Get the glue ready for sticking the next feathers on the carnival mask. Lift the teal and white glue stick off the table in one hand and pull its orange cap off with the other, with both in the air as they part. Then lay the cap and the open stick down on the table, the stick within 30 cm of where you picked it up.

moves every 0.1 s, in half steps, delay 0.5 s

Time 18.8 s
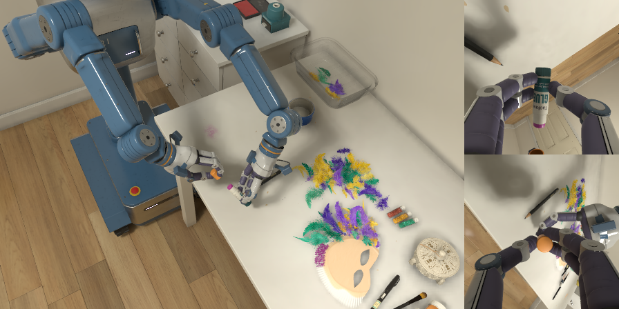C554 R493723396570570515569429515009t500487644i512511646m488516647e406643449 L515739389461582459504457410013t500516645i512487646m488485646e494666482

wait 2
L488506515
hold
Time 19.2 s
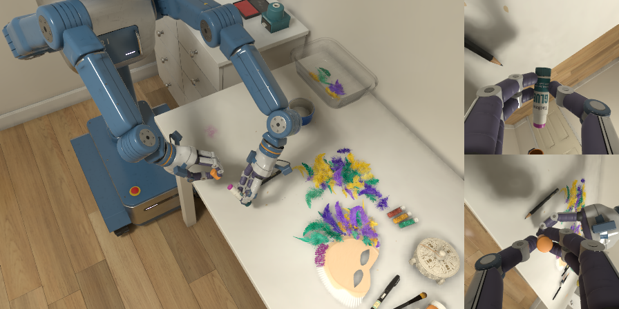C554 R493723396570570515569429515009t500487644i512511646m488516647e406643449 L515739389461582458504457410013t500516645i512487646m488485646e494666482

Rt500532480i500474486m500468483 L490506518503500501500t500476489i500521490m500521490
R498506511509506506500t500527485i500478489m500472487 L508500538504506488500t500481492i500518492m500518492
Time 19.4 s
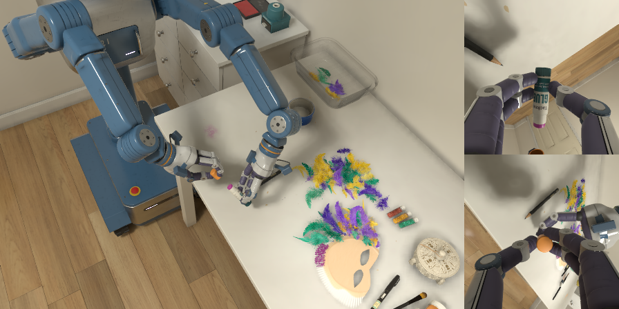C554 R493723396570570515569429515009t500487644i512511646m488516647e406643449 L515739389461582458504457410013t500516645i512487646m488485646e494666482

R496512517518514512500t500523489i500482491m500476489 L525498565507514474500t500484493i500516493m500516493
R494516520524518515500t500520491i500484493m500478490 L533498584508516468500t500484494i500515494m500515494
R493518522524518515500t500519492i500486494m500480491 L533502588510518467500t500483493i500515493
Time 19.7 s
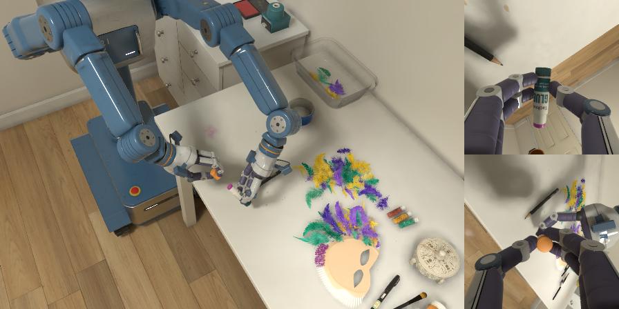C554 R493723396570570515569429515009t500487644i512511646m488516647e406643449 L514739389461582458504457410013t500516645i512487646m488485646e494666482

R494520520525518517500t500518492i500487494 L537502583510518465500t500482493i500516493
R496520519524518515500t500517493i500488495 L538502578510518465500
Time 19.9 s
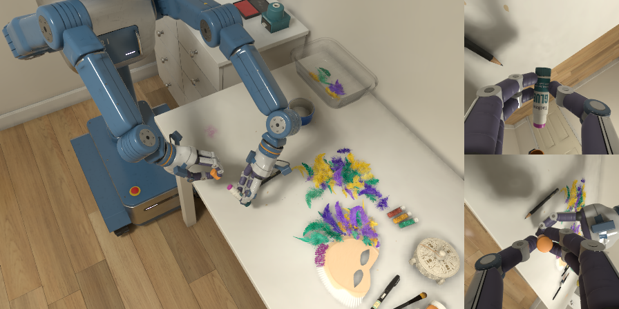C554 R493723396570570515569429515009t500487644i512511646m488516647e406643449 L514740389461582459504457410013t500516645i512487646m488485646e494666482

R494522520524518515500i500489495m500482492 L539504579510518465500t500483493i500515494
R493520519524518515500t500516493 L539504582510518465500i500514494
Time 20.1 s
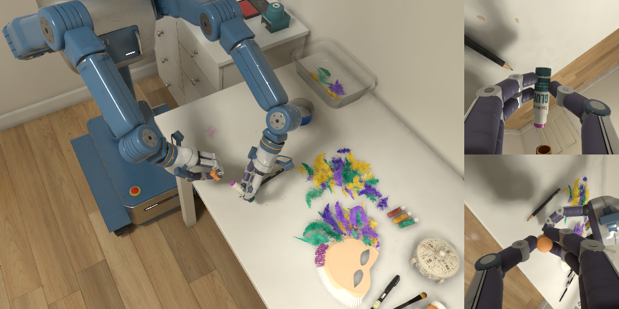C554 R493724397567572516572431507010t500487644i512511646m488516647e407644449 L518739394467586462496458409014t500517645i512487646m488485646e494660484

R493520519524518515500i500490496 L539506582510518465500t500484493m500514494
R493522519524518515500m500483493 L538508580512518464500
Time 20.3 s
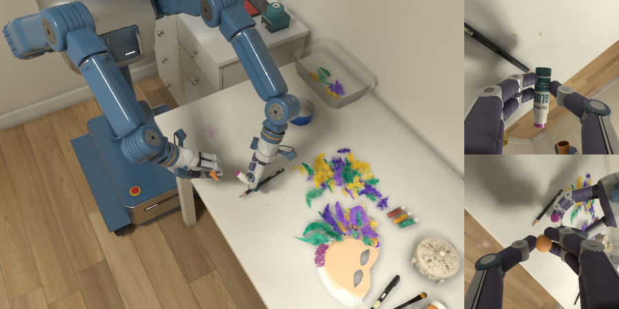C554 R493727399564575518576436496010t500486645i512511646m488516647e408645448 L522740403475591467486462408014t500517645i512487646m488485646e494652488

R493524519524518515500t500516493 L538512578510516465500t500484494
R494526520527518516500 L537514576510516467500m500513495
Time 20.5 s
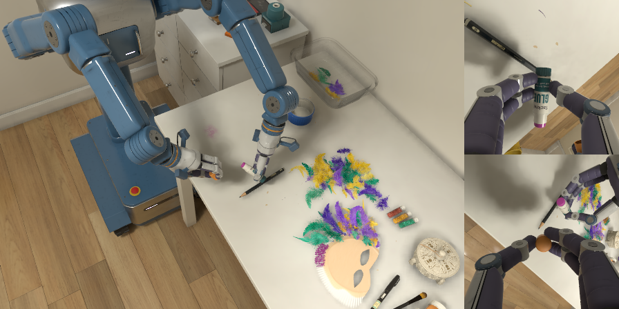C554 R492729400561577520579441486011t500486645i512511646m488515647e409646448 L526741411484594471476468408014t500517645i512487646m488485646e493647492

R494528520527518516500 L533514569510514472500
R494532520524516515500 L529514560510512475500
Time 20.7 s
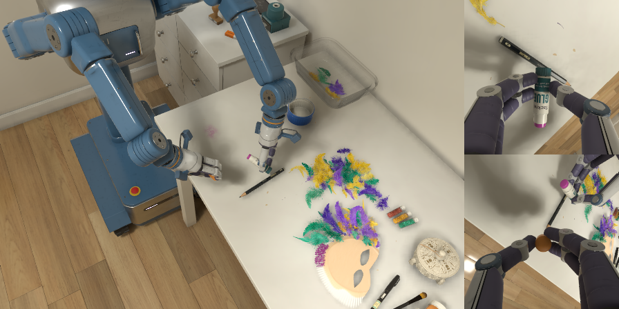C554 R492731401558578523581447475011t500485645i512511646m488515647e409648447 L530741419494597475466474409014t500517645i512487646m488485646e493642496

R493536519524516515500 L525516553508510476500
R493538519524518515500 L523518550506508480500
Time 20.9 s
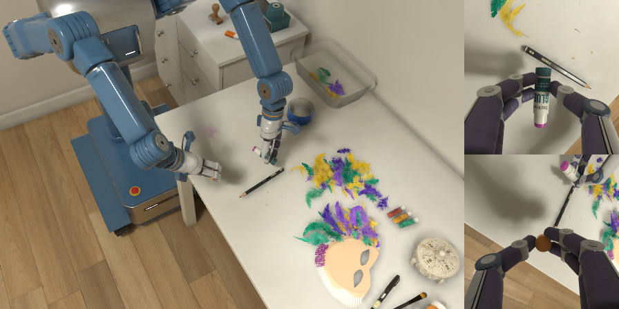C554 R491734403555579526582455466011t500485645i512511646m488515647e410650446 L534742427504597478458482411014t500517645i512487646m488485646e494638500

R493544519520516513500 L519522547505508482500i500513495
R495546518517512511500 L516526542506508484500t500489496i500509497m500509497
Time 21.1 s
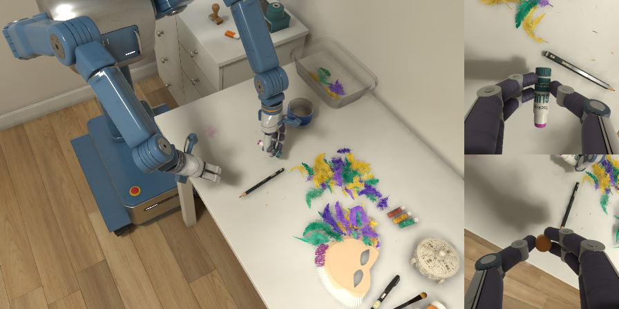C554 R491737404552580530582463456011t500485645i512511646m488515647e411653445 L539744435514597480451490414014t500517646i512487646m488485646e495636504

R495542515512508507500 L510530534506506487500
R495530510507504503500 L505530523
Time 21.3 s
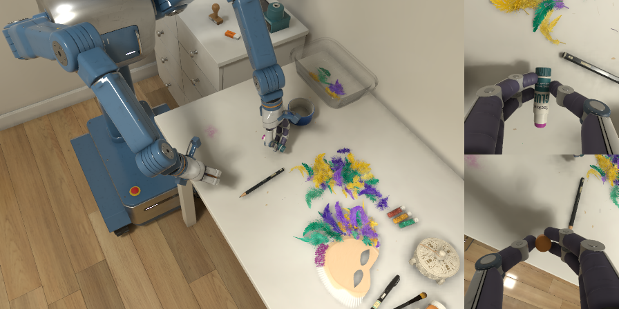C554 R491740406549580534581473448011t500485645i512511646m488515647e411656443 L542746441522596482446497416014t500517646i512487646m488485646e496634507

R495516508503502501500 L501522516502502496500
hold
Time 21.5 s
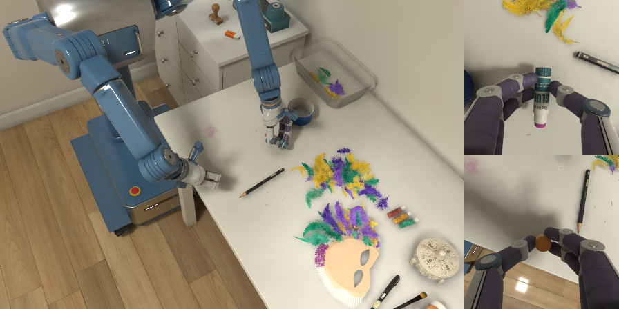C554 R490745407547580538579482441011t500485645i512511646m488515647e412660441 L544748445528595483443502418014t500517646i512487646m488485646e498634509

Li500510496m500510496
Lm500509496
